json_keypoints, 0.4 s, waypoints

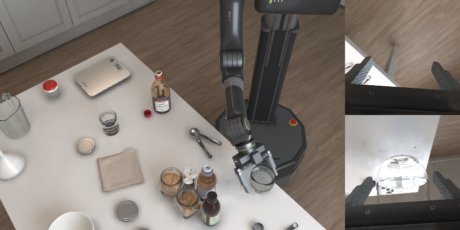R 628 -84 40, 54 45 -71, -64 77 0, 110. L 641 235 195, 0 0 -100, 0 100 0, 110. Camera 1276 -253 1168, -62 -12 -77, -13 99 -5
{"right": {"points": [562.5, -138.1, 125.0, 669.3, -133.4, 40.3, 585.8, -33.7, 40.3]}, "left": {"points": [641.2, 235.3, 314.6, 641.0, 300.4, 194.7, 641.0, 170.4, 194.6]}}

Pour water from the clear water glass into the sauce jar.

{"right": {"points": [565.9, -134.9, 121.5, 659.5, -115.6, 36.1, 602.1, -46.2, 36.3]}, "left": {"points": [641.1, 235.1, 314.7, 640.9, 300.3, 194.8, 640.9, 170.3, 194.6]}}
